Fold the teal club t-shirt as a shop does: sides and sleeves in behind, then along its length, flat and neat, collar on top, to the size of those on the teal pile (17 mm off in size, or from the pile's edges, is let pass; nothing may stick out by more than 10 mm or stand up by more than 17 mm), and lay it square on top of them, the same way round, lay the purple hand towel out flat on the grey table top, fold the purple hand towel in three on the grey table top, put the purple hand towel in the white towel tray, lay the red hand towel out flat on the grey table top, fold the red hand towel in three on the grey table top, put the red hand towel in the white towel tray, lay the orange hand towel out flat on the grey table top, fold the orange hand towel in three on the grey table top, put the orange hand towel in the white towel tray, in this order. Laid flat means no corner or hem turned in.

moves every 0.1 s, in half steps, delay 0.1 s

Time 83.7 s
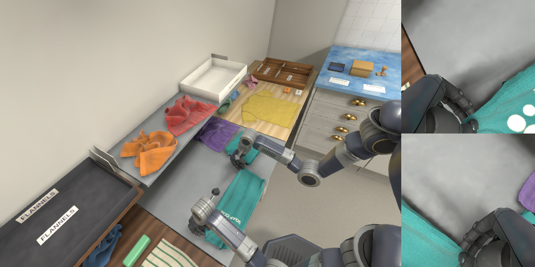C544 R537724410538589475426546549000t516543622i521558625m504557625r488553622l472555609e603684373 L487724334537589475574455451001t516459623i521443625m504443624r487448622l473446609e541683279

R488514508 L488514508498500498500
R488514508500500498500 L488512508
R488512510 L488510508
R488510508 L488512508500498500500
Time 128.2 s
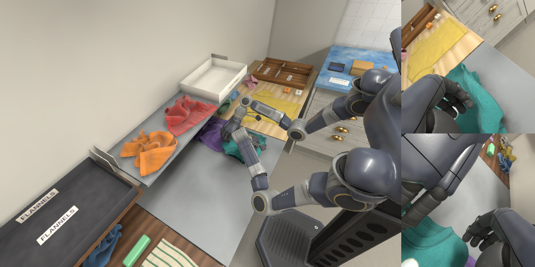C544 R527711454487598511435500424040t515519624i521574625m504575625r487575622l472577609e611678432 L555713430500600500435500424040t515481624i521426625m504426625r487425622l472424610e549678339

R492528494 L506524504
R494526496 L504522502
R496524496 L502520500
R500520496 L502518498
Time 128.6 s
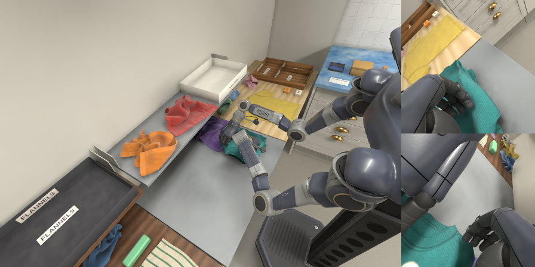C544 R525718454487599511435500424040t515519624i521574625m504575625r487575622l472577609e611679431 L556719431500600500435500424040t515481624i521426625m504426625r487425622l472424610e550679339

R502518498 L502516498
R502518498 L502514498
R502516498 L502514498
R502516498 L502514498
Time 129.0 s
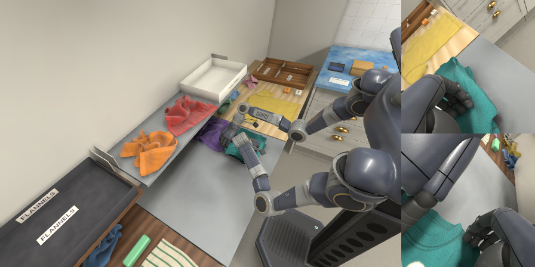C544 R525722454487598511435500424040t515519624i521574625m504575625r487575622l472577609e611679431 L556722431500600500435500424040t515481624i521426625m504426625r487425622l472424610e551680339

R502514498 L502512498
R502508500 L500506498
hold
hold
